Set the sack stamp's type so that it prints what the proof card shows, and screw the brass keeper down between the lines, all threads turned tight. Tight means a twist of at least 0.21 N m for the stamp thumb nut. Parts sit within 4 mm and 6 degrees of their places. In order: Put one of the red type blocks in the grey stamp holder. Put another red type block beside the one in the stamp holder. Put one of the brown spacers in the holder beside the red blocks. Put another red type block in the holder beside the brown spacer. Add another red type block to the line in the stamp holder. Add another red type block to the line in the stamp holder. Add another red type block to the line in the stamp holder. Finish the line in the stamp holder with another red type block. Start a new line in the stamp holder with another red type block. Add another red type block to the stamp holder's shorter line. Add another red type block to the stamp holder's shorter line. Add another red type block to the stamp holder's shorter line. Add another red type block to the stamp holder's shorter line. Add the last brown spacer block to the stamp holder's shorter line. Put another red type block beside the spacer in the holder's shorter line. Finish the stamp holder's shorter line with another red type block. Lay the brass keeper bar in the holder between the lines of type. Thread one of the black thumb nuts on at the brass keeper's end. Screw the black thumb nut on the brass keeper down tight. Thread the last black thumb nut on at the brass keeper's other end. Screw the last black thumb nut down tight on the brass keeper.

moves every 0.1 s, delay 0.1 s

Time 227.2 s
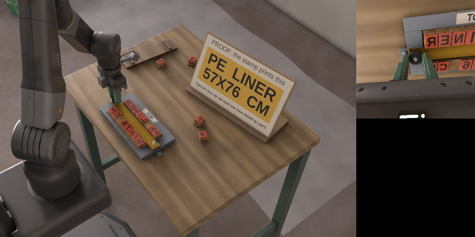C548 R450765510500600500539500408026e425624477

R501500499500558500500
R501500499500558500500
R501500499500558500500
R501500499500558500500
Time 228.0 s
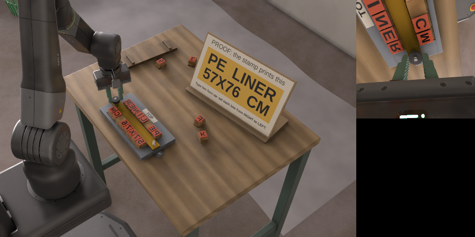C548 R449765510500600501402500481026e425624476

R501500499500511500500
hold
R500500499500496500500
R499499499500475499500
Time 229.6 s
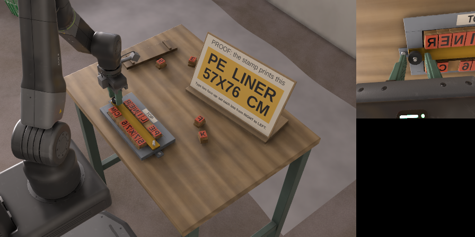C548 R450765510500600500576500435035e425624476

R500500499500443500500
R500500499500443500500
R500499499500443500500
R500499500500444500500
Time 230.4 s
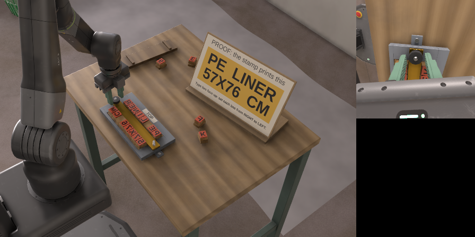C548 R450765510500600500550500586035e425624476

R500500499500443500500
R501500499500443500500
R500499500500443500500
R500499499500444500500
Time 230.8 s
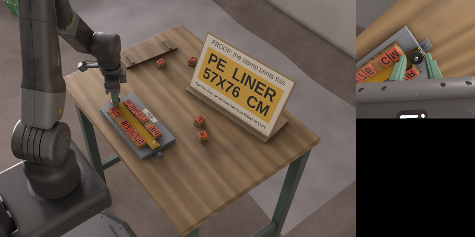C548 R450765510500600500466500594035e425624476

R500500499500448500481
R500500499500467500500
hold
hold
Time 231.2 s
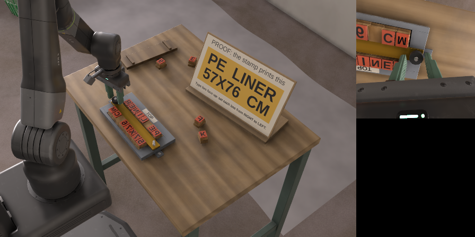C548 R450765510500600500418500557033e425624476

hold
R501499499500500500500
hold
hold
R501499499500521500500
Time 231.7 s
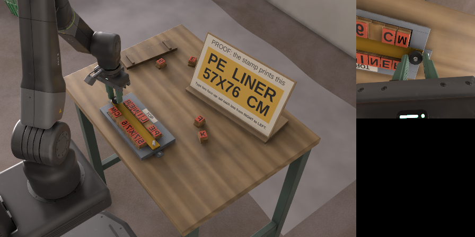C548 R449765510500600500418500557027e425624476

R501499499500542500500
R501499499500550500500
R501499499500550500500
R501499499500550500500
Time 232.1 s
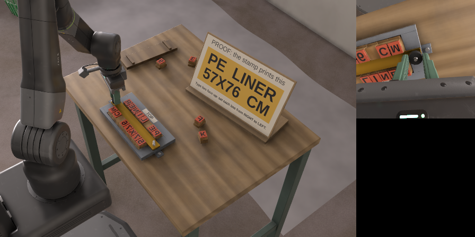C548 R449765510500600500472500596027e425624477

R501499499500551500500
R501499498500551500500
R501499498500550500500
R501499498500550500500
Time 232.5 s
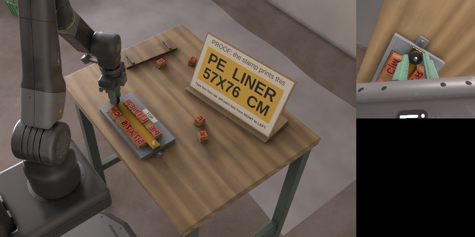C548 R449765510500600500545500589027e425624476

R501499498500551500500
R501499498500551500500
R501499498500550500500
R501499498499550500500
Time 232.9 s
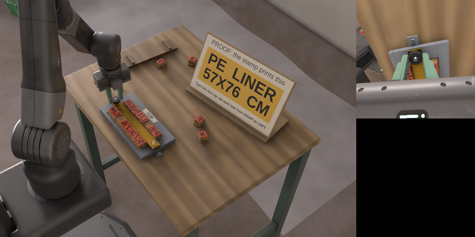C548 R450765510500600501594500534027e425624476

R500499498499551500500
R500500500500551500500
R501500500501550500500
R501500500500550500500
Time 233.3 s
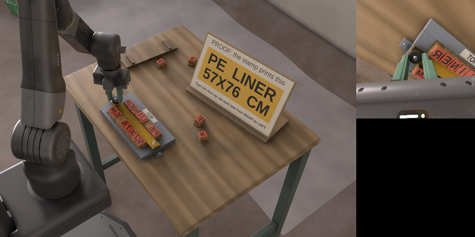C548 R449765510500600500591500459025e425624476

R501500500500550500500
R501500500500550500500
R501500499500548500500
R501500499501531500500
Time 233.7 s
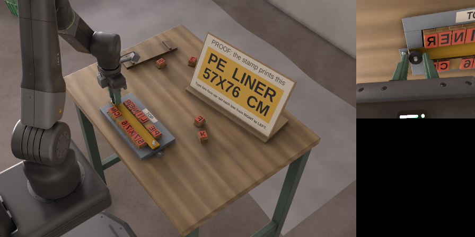C548 R449765510500600500541500409027e425624477

hold
R501500498500502500500
hold
R500500498500503500500
R500500498500515500500
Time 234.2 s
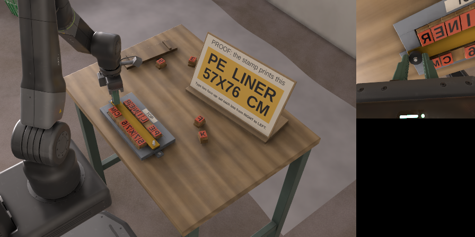C548 R450765510500600501531501405026e425624477

R500500498500527500500
R501500499500533500500
R501500499500535500500
R500500498500536500500
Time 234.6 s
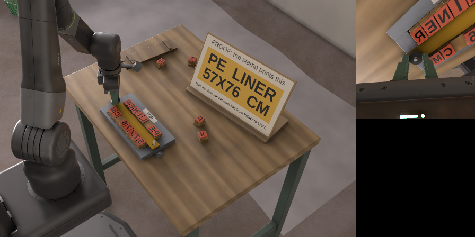C548 R450765510500600501492501400026e425624477

R500499498500533501500
R500499499500521501500
hold
hold
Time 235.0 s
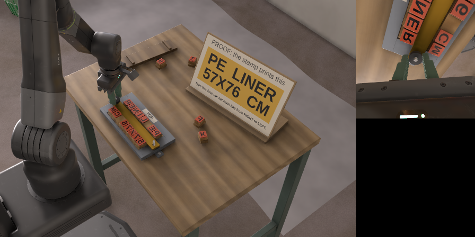C548 R450765510499600500457500410027e425624477

R500500499500516500500
R500500499500530500500
R500499499500534500500
R500499499500535500500
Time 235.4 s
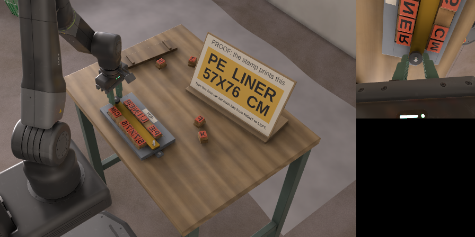C548 R450765510500600500433500426026e425624477

R500499499500534500500
R500500499500532500500
R500500499500522500500
hold
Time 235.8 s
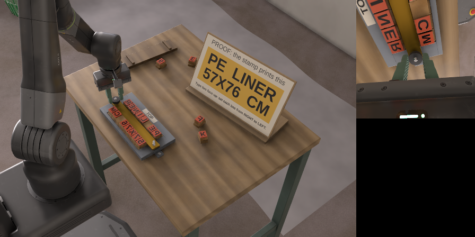C548 R450765510500600500407500464027e425624477

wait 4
R500500500
hold
hold
R500500500501501500517
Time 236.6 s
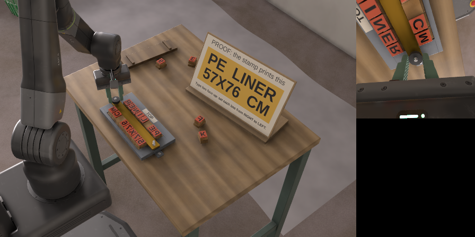C548 R450765510500600500405500468027e425624477

hold
R500500500500500500500
hold
R501496500
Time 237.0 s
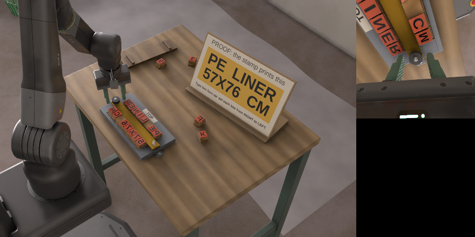C548 R450765510500600500405500468044e425624477

R504489502500498500500
R510486508500492500500
R519489515500484500500
R529494524500477500500
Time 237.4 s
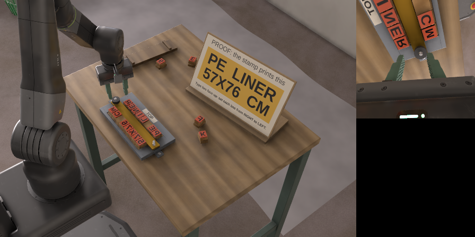C548 R454760514500600500410500456044e426623475

R537498531500470500500
R542500536500466499500
R545500538500463499500
R545499538500462500500
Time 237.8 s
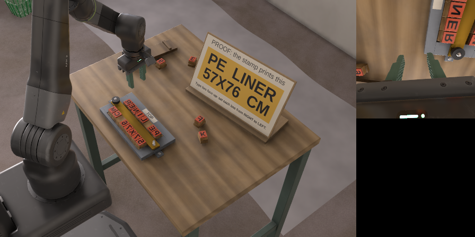C548 R472760530500600500443500418044e436630484

R545499538501463500500
R545500539501463500500
R545500539500462499500
R546499538500462499500
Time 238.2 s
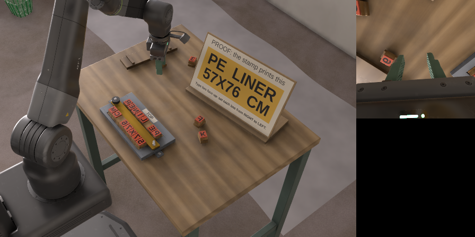C548 R492760548500600500497500400044e447641495

R545499538501462500500
R545499538501463500500
R544499538501464499500
R541499535501466499500
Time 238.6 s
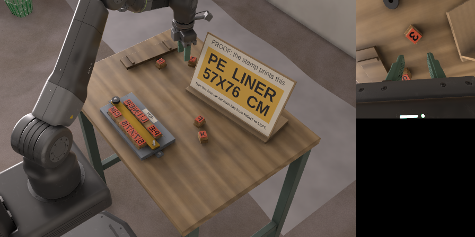C548 R512760566499600500552500414044e458657506

R535499530500470500500
R529500524500475500500
R523501520501480499500
R516503514501487499500
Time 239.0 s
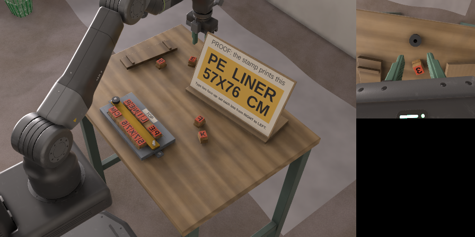C548 R525761578500600499581500441044e466674513

R508506506501493500500
R503506501
R501502500
hold
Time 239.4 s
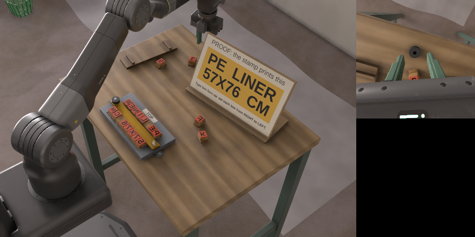C548 R528763580499600500584500446044e467678515

hold
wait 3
R499498498
hold
hold
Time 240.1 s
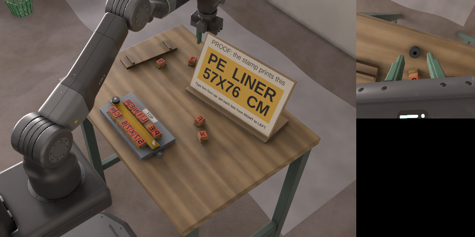C548 R528763580500600500584500446044e467678515

hold
R499505499
R499511499
R499515499
R499514499
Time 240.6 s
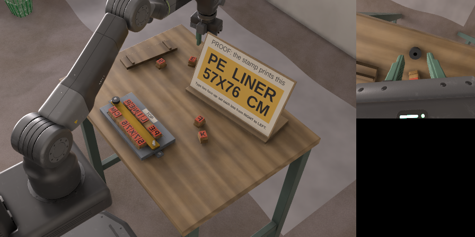C548 R527767580499600500584500446044e467680515

R499510499
R499506499
hold
R500500498
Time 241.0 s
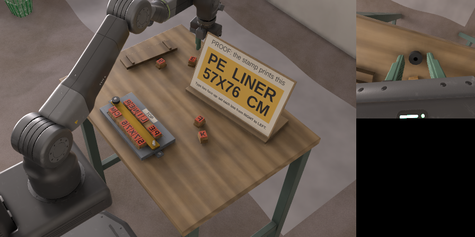C548 R527771580500600500584500446044e468681516

R500499498500500500477
hold
hold
hold
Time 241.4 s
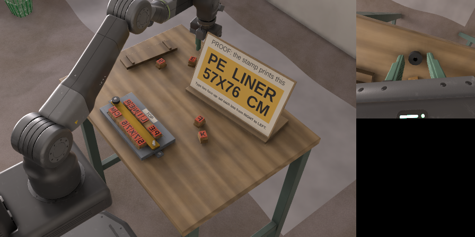C548 R527771580499600500584500446044e468681516

hold
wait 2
R500499499500500500492
hold
hold
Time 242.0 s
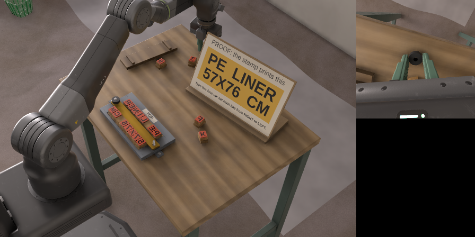C548 R527771580499600500584500446027e468681516

R498488498500498500500
R496476495500495500500
R490466488500488499500
R482462480500480500500
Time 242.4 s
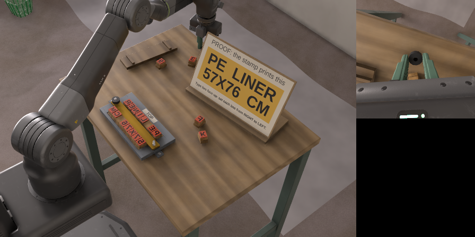C548 R526764579500600499587500451027e465673513

R474465468500470500500
R468473456500462500500
R466483448500459500500
R467492444500460500500
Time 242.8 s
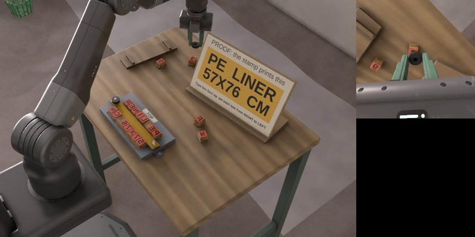C548 R514751563501600500600499499027e456649499

R470499442499462500500
R473502441499463500500
R475503439499464500500
R477503438499465500500
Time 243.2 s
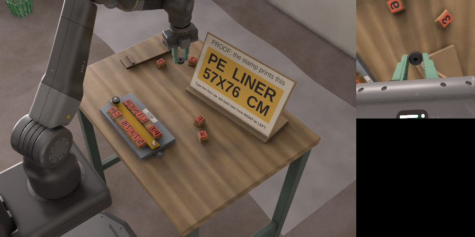C548 R502751537501600500584499555027e448633484

R479503438499466500500
R480504438500466500500
R481504437500466500500
R482503437499467500500
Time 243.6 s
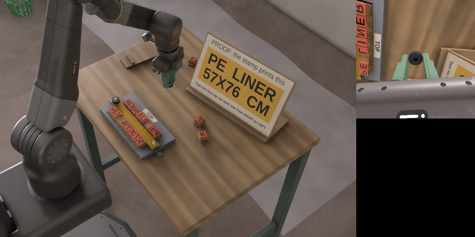C548 R493753510501600501545499589027e443624469

R483504438499467500500
R484505439499467500500
R485505442499470500500
R487504448499473500500
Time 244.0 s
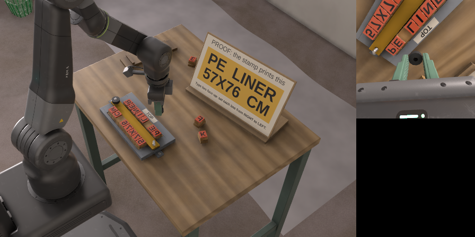C548 R486755482501600501496499600027e439619456

R490504458499478500500
R492504468500483500500
R494504479500489500500
R497504488499494499500
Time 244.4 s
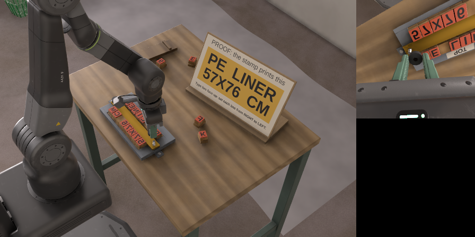C548 R482757465500600501466499594027e438618450

R499502495499497499500
R499500499500499500500
hold
hold
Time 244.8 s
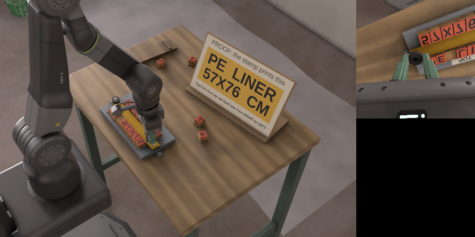C548 R482758463501600501462500593027e439618450

hold
R500500500
R500501500
R501501501
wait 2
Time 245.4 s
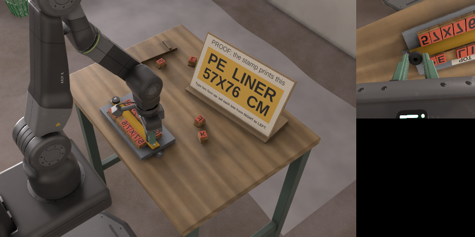C548 R482758463501600501462500593027e439618451

hold
R500501500
R502502501
R504502502
R504503502
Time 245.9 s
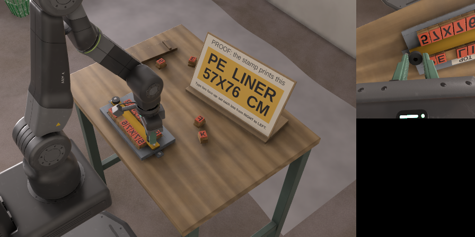C548 R483759464501600501462500593027e441619452

R503503501
R502503500
R500503500
R500504500
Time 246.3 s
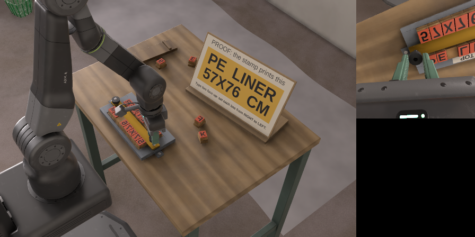C548 R484760464501600501462500593027e443619453

R500504500
R499504500
R499504500
R500504500
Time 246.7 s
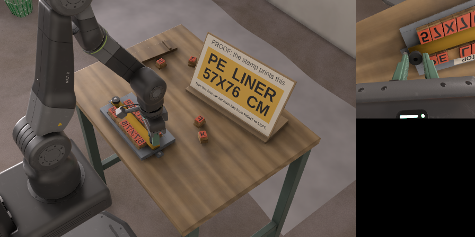C548 R484762464501600501462500593027e445620455

R500504499
R499504499
R499504500
R499504500
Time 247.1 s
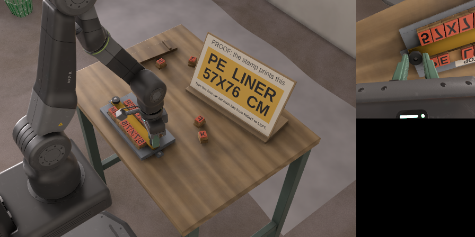C548 R484764464501600501462500593027e446621456

R500500500
hold
hold
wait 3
R499500499500525500500
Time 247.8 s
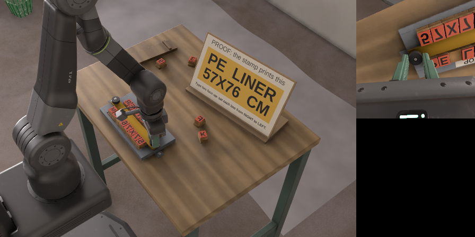C548 R484764464501600500462500593027e446621456

R499500499500549500500
R499500499500557500500
R499500499501558500500
R499500499501558500500
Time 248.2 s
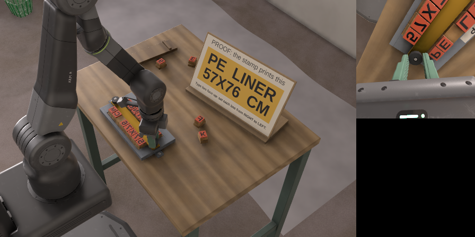C548 R484764464501600500542500591027e446621456

R499500499501557500500
R499500499501557501500
R499500499501558501500
R499500499500558500500
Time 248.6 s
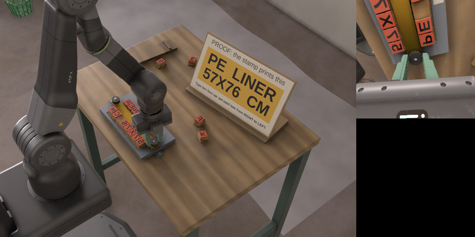C548 R484764464501600501597499525027e447621456

R499500499500558500500
R499500499501558500500
R499500499501558500500
R499500499500558501500
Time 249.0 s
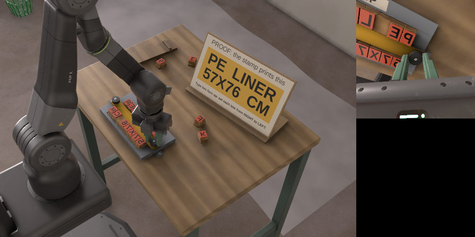C548 R484764464501600501581499441027e446621456

R499500499500558501500
R499500499501558501500
R499500499501558500500
R499500500501558500500
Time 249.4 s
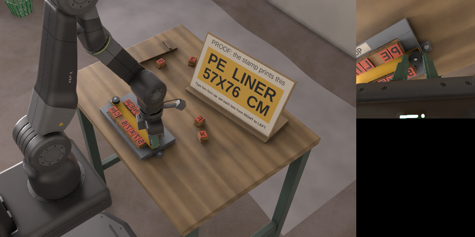C548 R484765464501600500505500400027e447621456

R499500500501558500500
R499500500501558500500
R499500500502558500500
R499500500502558500500
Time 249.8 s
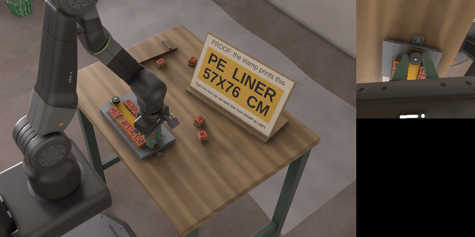C548 R484765464501600500425501434027e447621456

R499500500501558500500
R499500500501558500500
R499500500501558500500
R499500500501558500500
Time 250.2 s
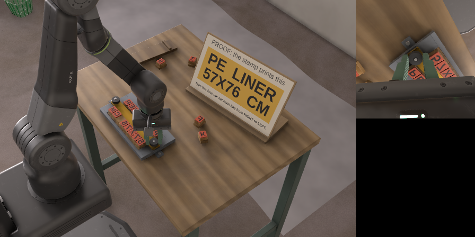C548 R484765464501600500401501516027e447621456

R499500500501553500510
R500500500500533500508
R500500500500512500500
hold
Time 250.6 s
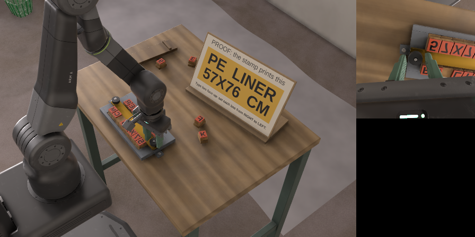C548 R484765464501600500423501563037e447621456

R499500499500495500500
R499500499500475500500
R500500500500453500500
R500499500500443500500
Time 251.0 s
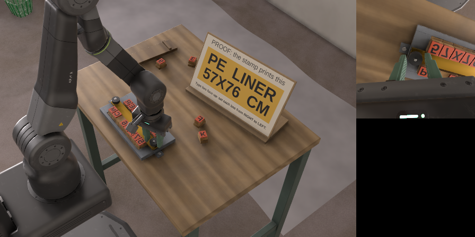C548 R484765464501600501405501530035e447622456

R499499500499442500500
R499500500500442499500
R500500500500442500500
R500499499499442500500
